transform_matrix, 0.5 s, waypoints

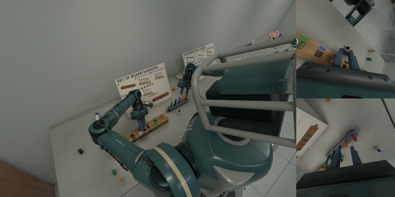R 462 -305 126, 0 0 -100, -48 -88 0, 30. L 369 116 115, -64 13 -75, -31 86 41, 18. Base. Camera -17 331 811, 59 -38 -71, -54 -84 0
right matrix: 0.880 -0.476 0.005 0.462 -0.476 -0.880 -0.001 -0.305 0.005 -0.001 -1.000 0.126; gripper: 0.030
left matrix: -0.702 -0.306 -0.643 0.369 -0.495 0.859 0.131 0.116 0.513 0.410 -0.754 0.115; gripper: 0.018
base: 0.000 0.000 0.000

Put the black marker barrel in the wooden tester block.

right matrix: 0.880 -0.476 0.004 0.462 -0.476 -0.880 -0.002 -0.305 0.005 -0.001 -1.000 0.126
left matrix: -0.576 -0.020 -0.817 0.410 -0.021 1.000 -0.010 0.181 0.817 0.011 -0.576 0.113; gripper: 0.012
